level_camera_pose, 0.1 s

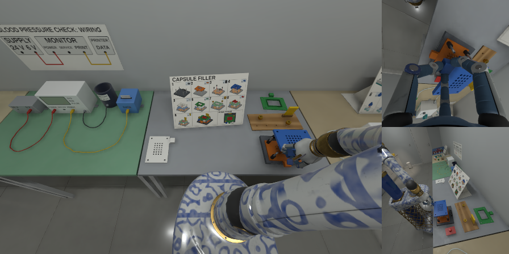R 430 591 269, 5 96 28, 6 -29 96, 21, tips 0 -13 143, 20 8 146, -19 9 146. Base. Head 0 55. Camera 751, 0 82 57, 100 0 0
R608648317505596528506471596021t500500500i500500500m500500500 B500500500 E500500

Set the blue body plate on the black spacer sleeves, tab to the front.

R608652317506595531506468595006t500514493i459483467m544485463
